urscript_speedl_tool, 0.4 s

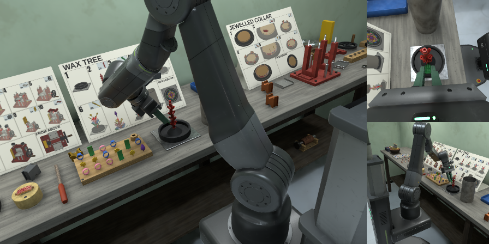R -123 499 801, 44 86 26, 50 0 -87, 15. Base. Camera 584, -6 54 84, 99 10 0

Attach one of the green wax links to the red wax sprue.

speedl(in_tool([0.001, 0.000, 0.000, 0.00, 0.00, 0.00]), a=5)
rq_move(190)
set_base([0.000, 0.000, 0.000])
